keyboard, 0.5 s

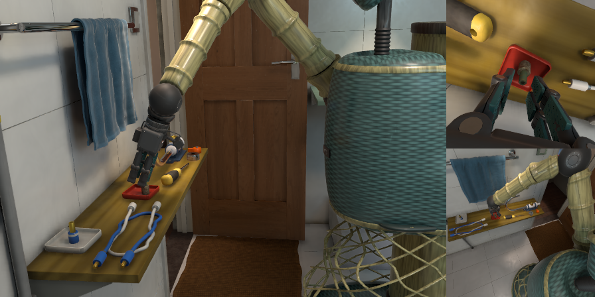R -247 399 1158, -38 92 4, -10 0 -99, 32. Base. Camera 457, -1 27 96, 100 4 0

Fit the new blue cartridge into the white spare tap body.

> a2 r21 s11
